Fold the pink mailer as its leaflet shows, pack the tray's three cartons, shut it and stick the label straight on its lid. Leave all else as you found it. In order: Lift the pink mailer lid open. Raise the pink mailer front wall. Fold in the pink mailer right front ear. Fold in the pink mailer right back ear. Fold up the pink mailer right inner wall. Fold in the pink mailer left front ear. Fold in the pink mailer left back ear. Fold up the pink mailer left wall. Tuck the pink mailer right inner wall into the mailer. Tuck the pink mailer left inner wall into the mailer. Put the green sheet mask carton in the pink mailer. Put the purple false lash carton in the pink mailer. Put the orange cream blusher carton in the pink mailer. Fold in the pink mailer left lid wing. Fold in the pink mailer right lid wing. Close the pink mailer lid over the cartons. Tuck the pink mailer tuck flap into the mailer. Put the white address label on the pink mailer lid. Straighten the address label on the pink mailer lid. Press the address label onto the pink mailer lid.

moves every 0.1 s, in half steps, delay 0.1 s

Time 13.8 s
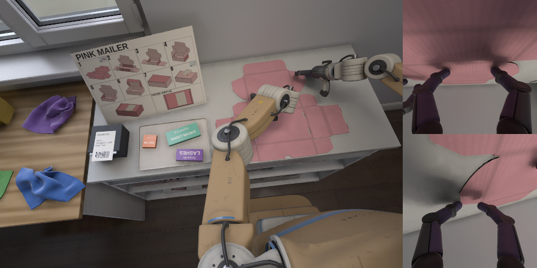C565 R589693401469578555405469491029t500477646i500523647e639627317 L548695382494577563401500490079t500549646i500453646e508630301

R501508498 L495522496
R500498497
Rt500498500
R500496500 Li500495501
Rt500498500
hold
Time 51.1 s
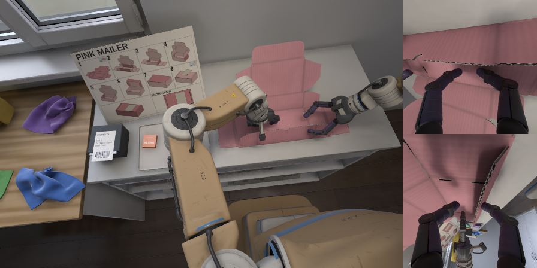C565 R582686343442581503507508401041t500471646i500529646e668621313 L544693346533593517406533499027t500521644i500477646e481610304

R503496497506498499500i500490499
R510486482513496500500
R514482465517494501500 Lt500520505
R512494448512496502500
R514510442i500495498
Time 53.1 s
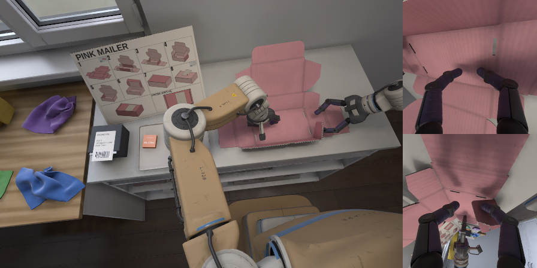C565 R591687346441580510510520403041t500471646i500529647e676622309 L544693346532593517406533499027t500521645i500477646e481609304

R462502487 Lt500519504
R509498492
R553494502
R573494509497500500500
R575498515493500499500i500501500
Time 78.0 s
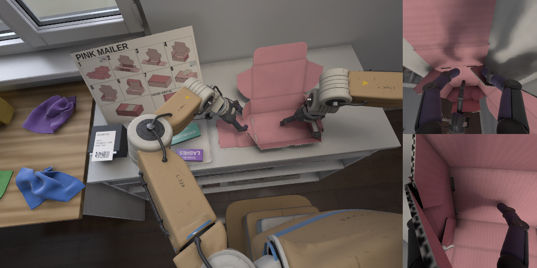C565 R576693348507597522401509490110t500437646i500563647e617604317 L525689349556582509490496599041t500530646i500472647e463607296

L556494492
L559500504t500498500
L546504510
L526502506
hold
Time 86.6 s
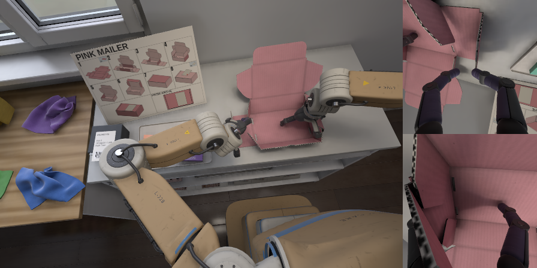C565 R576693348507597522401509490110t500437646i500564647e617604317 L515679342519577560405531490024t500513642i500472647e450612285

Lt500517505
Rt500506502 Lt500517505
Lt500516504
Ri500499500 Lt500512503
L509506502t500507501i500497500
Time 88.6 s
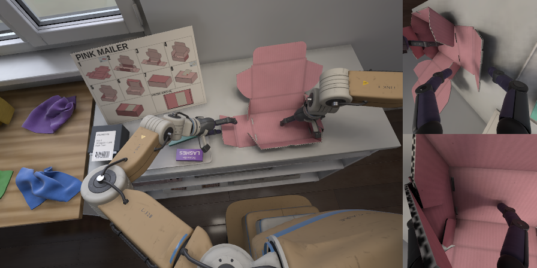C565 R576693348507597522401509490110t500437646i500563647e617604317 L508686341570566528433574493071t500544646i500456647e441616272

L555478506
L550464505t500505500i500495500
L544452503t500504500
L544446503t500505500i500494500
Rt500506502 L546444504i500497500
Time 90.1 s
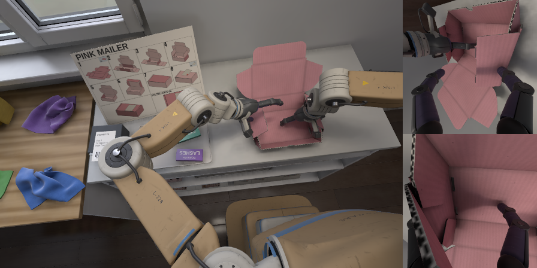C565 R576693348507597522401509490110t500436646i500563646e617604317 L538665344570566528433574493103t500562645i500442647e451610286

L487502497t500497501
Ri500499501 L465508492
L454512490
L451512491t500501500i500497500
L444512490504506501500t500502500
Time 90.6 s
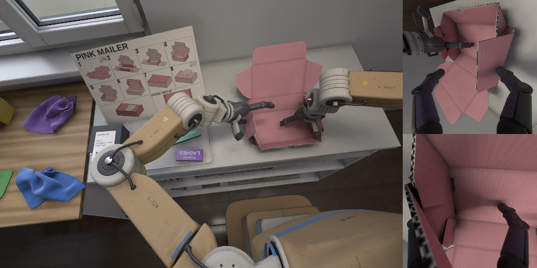C565 R576693348507597522401509490110t500436646i500563646e617604317 L530667343570566528433574493101t500559646i500442647e447611282

L433510484509512502500t500504500i500496500
L427508482513514503500t500504500i500496500
L427510482515516504500
L448508488516520506500t500504500i500496500
L470504499521526507500
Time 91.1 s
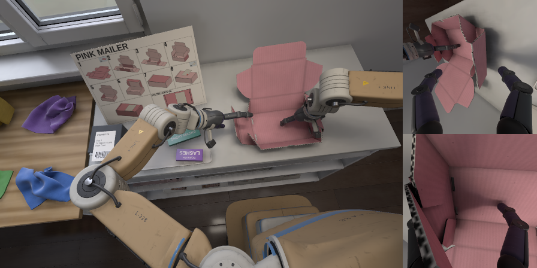C565 R576693348507597522401509490110t500436646i500563647e617604317 L512670339571565527431572509111t500564646i500436647e440611271

L482502503522528508500t500505500i500495500
L485500503524528509500t500502500i500497500
L483500504524528509500t500505500i500495500
L482502503522528508500t500502500i500498500
L482500503523528506500t500505500i500495500
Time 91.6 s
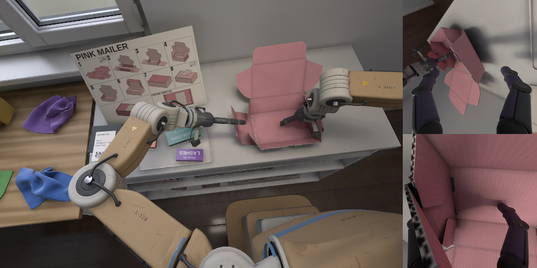C565 R576693348507597521401509490110t500436646i500563647e617604317 L506672339574564521434561545126t500572646i500429647e440609272

L483500502525528508500
L487502503525528508500
L493504502525528508500
L497504500522528508500
L500504500524528509500e510486516
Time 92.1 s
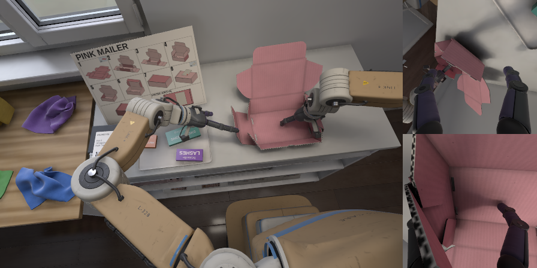C565 R576693348507597521401509490110t500436646i500563647e617604317 L502673340575565517445545570126t500575646i500426647e441608274

Rt500507502 L504506501525528508500
L503506500523528506500
L503506500522528508500
L503504500524528509500
L504504498525528508500
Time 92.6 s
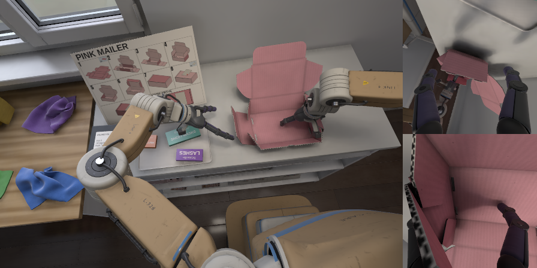C565 R576693348507597521401509490110t500437646i500563647e617604317 L502675340574567511465524591126t500575646i500426647e444605278

L503506500523526506500
L503506500522526508500
L504504501524528509500
L503502500516520506500
L503500500
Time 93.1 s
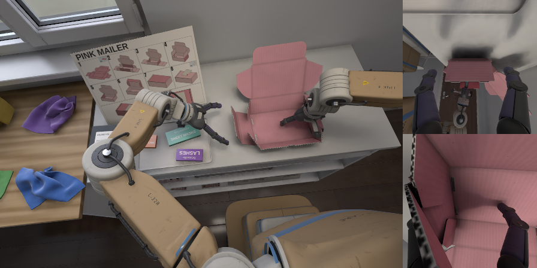C565 R576693348507597521401509490110t500437646i500563647e617604317 L503677340572569507490501599126t500575646i500426647e447603282

Rt500506502
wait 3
Lt500501500
Ri500498500 Lt500507496i500493496
Lt500516490i500483491
Lt500522484i500476485
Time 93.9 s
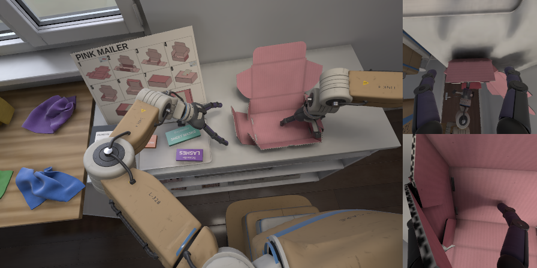C565 R576693348507597521401509490110t500436646i500563646e617604317 L503677340572569507490501599126t500578644i500423645e447603282

Lt500521483i500478484
Ri500498501 Lt500513489i500486489
hold
hold
hold
L531528500
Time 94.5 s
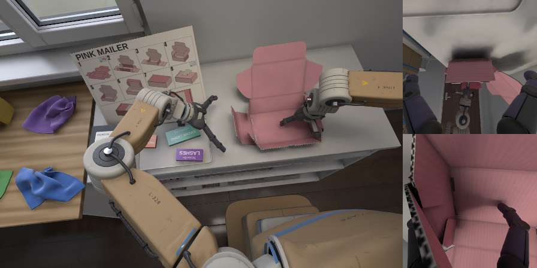C565 R576693348507597522401509490110t500436646i500563646e617604317 L503677340572569507490501599126t500602626i500398629e447603282

L561556501
Ri500498502 L571562502
L567554503502498501500
L561542504
Ri500498501 L554532503
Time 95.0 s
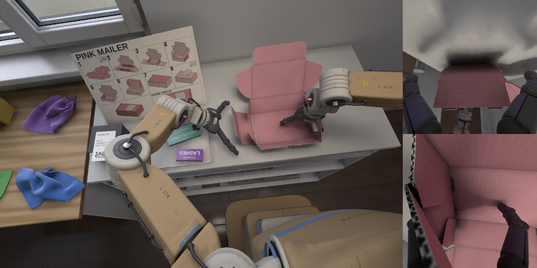C565 R576693348507597522401509490110t500436646i500563647e617604317 L516689341571570507490501599126t500602626i500398629e453611287

L551526504
L550520505
L549514504500500503500
L544510503t500499500
Ri500499500 L544508503
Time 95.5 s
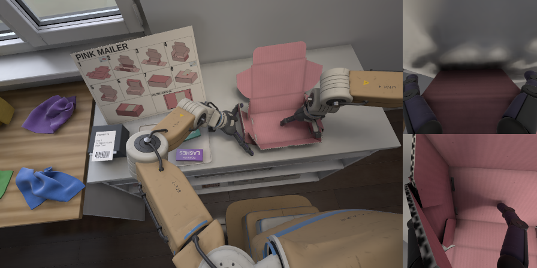C565 R576693348507597521401509490110t500436646i500563647e617604317 L530697343571570507490500599126t500602626i500398629e460617292

L542504503t500493505i500507504
L527496502t500488510i500513508
L508494499t500488510i500513508
L503492497500500500500t500489509i500513508
L504492495t500498501i500504503
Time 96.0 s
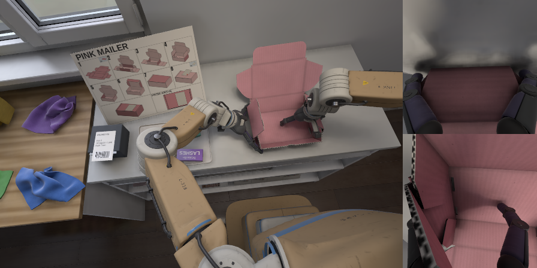C565 R576693348507597521401509490110t500436646i500563647e617604317 L537697344571570508489500599126t500594633i500407634e464619294

L505490497501500498500t500492504i500515508
L505488497503502497500t500485507i500527511
L504486498503502497500t500481509i500531512
L503488500501500498500t500480510i500530510
L504488498501500498500t500483508
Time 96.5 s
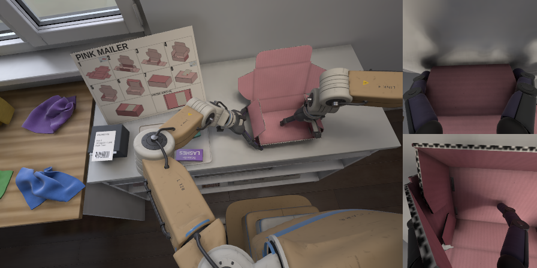C565 R576693348507597522401509490110t500436646i500563647e617604317 L536696343572569508489500599126t500586637i500420641e463619293

L506488499500500497500t500472512i500534510
L506488499501500496500t500472511i500533509
Ri500500501 L504488498t500472510i500533509
Rt500507502 L506488499500502497500t500475508i500535508
hold
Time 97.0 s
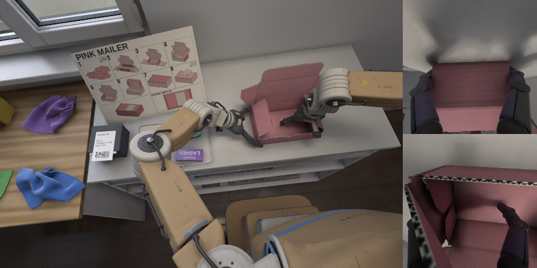C565 R576693348507597521401509490110t500436646i500563646e617604317 L535694343574567509488500599126t500577644i500427645e461619292

L507490498500502497500
hold
L505490497t500477506i500534507
Lt500479506i500531507
Lt500481506i500528507
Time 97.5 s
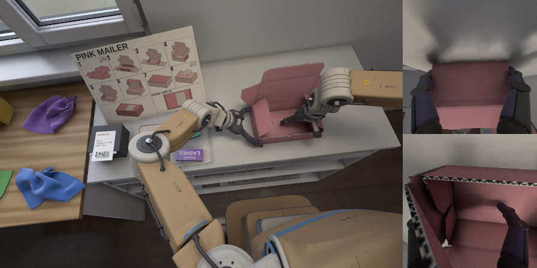C565 R576693348506597521401508490109t500437646i500563647e618604317 L535694343575566509488500599126t500577644i500426645e460619292

L504492498t500482506i500526507
L504494498t500483506i500524507
L503496497t500484506i500523507
L503496497
L503496497
Lt500480506i500526506
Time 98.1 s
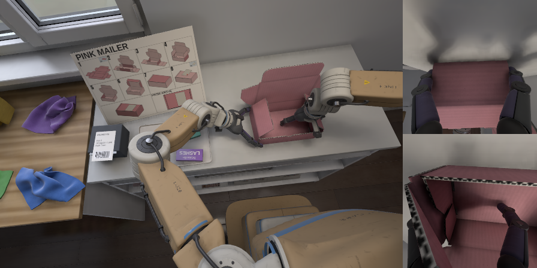C565 R576693348506597521401509490109t500437646i500563647e618604317 L535694343575566509488500599126t500578644i500426646e461619292

Ri500501500 Lt500479506i500528506
hold
hold
R500498497 Lt500481506i500525506
R500474500499500504500t500504501i500499500e505478504 Lt500482506i500524506
R506448499499500514500t500506501i500490502e541452513 Lt500483506i500523506e505492507
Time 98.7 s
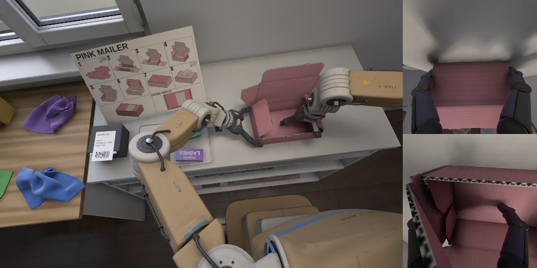C565 R576693348507598521401509490108t500439647i500563647e617604317 L535694343575566509488500599126t500577644i500427646e460619292

R512428495500498526500t500504500i500488502e578446518 L503496497e505492504
R521424494502498533500t500505500i500488501e605454517 Lt500484506i500522506
R527430496503500534500t500505500i500490501e616474510 Li500521506
R531432500505502535500t500499498i500502498e621482501
R537440502506502534500t500498499i500501499 Lt500482506i500523506
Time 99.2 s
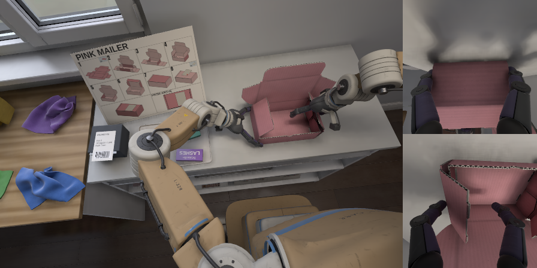C565 R579676348485596523401487489088t500446647i500551648e639592320 L535694343575566508489500599126t500578644i500426645e461618292

R553452502509502530500t500504500i500492499 Lt500481506i500525507
R570468503510504529500t500501500i500499499 Li500526507
R577480504508504525500t500508500i500491500 Lt500481506
R577488504509504520500t500502499i500499499 Lt500481506i500527507
R579498505507504516500t500507500i500490500 L500498497
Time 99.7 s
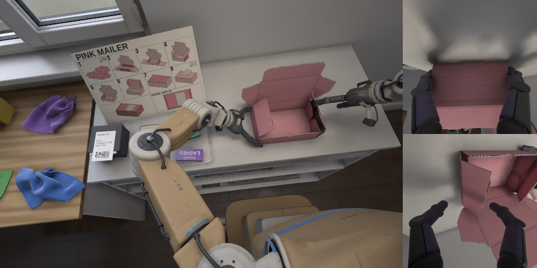C565 R593665349461587531408462490082t500448647i500547647e672594314 L535694343575566508489500599126t500577644i500426645e460618292

R581512505505504509500t500502500i500500499
R580522506505502507500t500503500i500501500
R573530506503502505500i500496500
R557548503502502504500t500502500i500499500
R536560501t500501500i500497500e519528480
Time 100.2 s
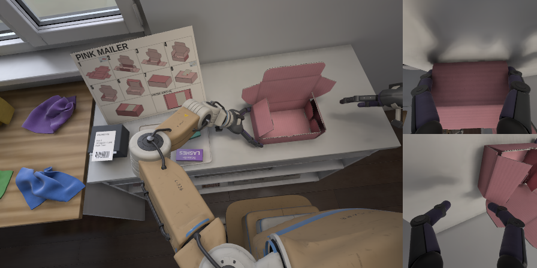C565 R614669351454581537412454491073t500454646i500543647e694601299 L535694343575566508489500599126t500577644i500426645e460618292

R497544497500500503500t500508500i500490499e499520502
R461518494499500507500t500504500i500496500e483516517
R442492491500500510500t500505500e474506525
R435476491500500510500i500497500
R431474490502502504500t500507499i500489498
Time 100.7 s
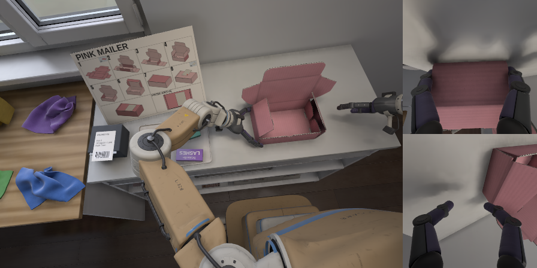C565 R612678351449578537415449491060t500460646i500536647e693606299 L535694343575566508489500599126t500577644i500426645e461618292

R430482491504502498500t500505500i500496500
R431490492510504490500t500505500
R437500495514506483500t500502500i500498500
R444506498519508477500t500507499i500489498
R453508503522508474500t500505500i500498500
